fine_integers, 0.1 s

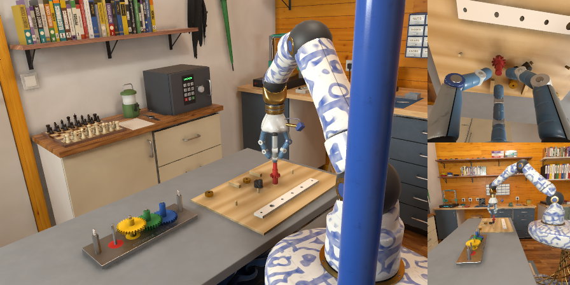R 554 -159 110, 1 0 -100, 10 99 0, 27, tips 0 -21 147, 18 11 147, -19 11 147. Base. Camera -392 524 573, 85 -41 -33, -46 -89 -7
55368,-15877,10963,1614,31241,17,2680,0,-2137,14659,1849,1077,14657,-1865,1055,14685,0,0,0

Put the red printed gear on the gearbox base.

55319,-15846,10674,1616,31298,12,2718,0,-2135,14663,1837,1078,14661,-1865,1034,14686,10,-5,0
